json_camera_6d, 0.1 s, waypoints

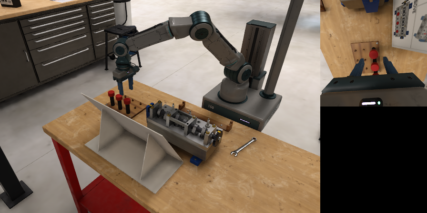R -170 -84 1193, 0 81 58, -62 46 -64, 56. Base. Camera 783, 0 -81 -58
{"arm": {"position": [-0.170, -0.084, 1.193], "rotation": [0.788, 0.355, -0.503, -0.616, 0.461, -0.639], "gripper": 0.056}, "base": [0.000, 0.000, 0.000]}

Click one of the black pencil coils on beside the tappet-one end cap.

{"arm": {"position": [-0.172, -0.068, 1.206], "rotation": [0.784, 0.361, -0.505, -0.621, 0.454, -0.639], "gripper": 0.056}, "base": [0.000, 0.000, 0.001]}
